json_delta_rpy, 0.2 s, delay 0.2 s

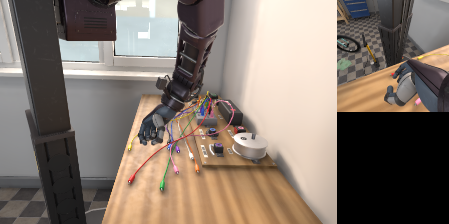R 76 -338 136, -43 -45 -78, -21 89 -40, 11, tips 14 22 91, 14 56 92, 5 37 62, -9 34 56, -18 33 50. Base. Camera -176 -764 420, 55 76 -36, 82 -58 3

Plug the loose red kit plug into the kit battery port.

{"arm": {"position": {"x": -0.3, "y": 19.8, "z": 11.5}, "rotation": {"roll": 6.9, "pitch": 1.0, "yaw": 7.5}}}
